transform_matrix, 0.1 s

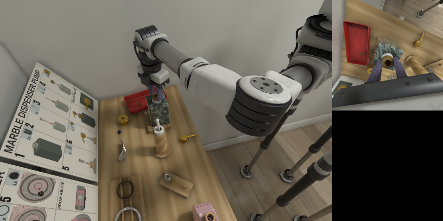R 722 -6 159, -1 0 -100, -80 60 1, 32. Base. Camera 604 512 644, 11 -67 -74, -99 -10 -6
matrix: -0.597 -0.802 -0.008 0.722 -0.802 0.598 -0.001 -0.006 0.006 0.006 -1.000 0.159; gripper: 0.032
base: 0.000 0.000 0.000

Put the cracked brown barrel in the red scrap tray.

matrix: -0.597 -0.802 -0.008 0.722 -0.802 0.597 -0.001 -0.007 0.006 0.006 -1.000 0.168; gripper: 0.000
